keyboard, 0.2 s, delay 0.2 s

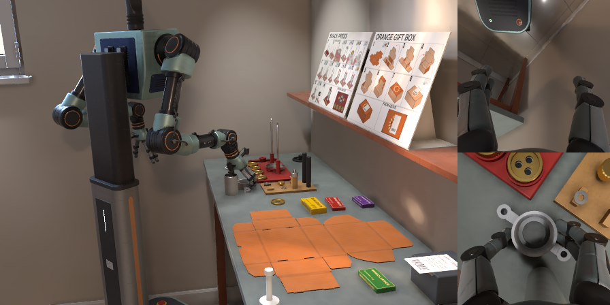R 44 625 1893, 31 90 29, 71 -2 -70, 68, tips 0 -43 145, 12 42 147, -12 41 146. L -416 564 2148, 10 99 10, -72 0 69, 126, tips 0 75 145, 12 -74 147, -12 -74 147. Base. Camera 645, -1 25 97, 100 4 0

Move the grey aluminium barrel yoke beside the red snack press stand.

R> d1 r3 middle 0 1 1
